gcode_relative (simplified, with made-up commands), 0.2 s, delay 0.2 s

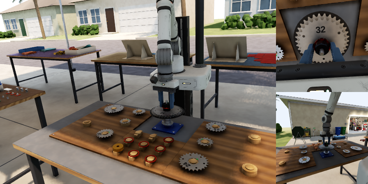R 500 89 109, 1 0 -100, -20 -98 0, 42. Base. Camera 1446 383 514, -86 -40 -32, -39 92 -9

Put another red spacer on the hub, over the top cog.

G91 G1 X0.1 Y0.1 Z-2.6 A0.0 B0.0 C0.0 S31.8
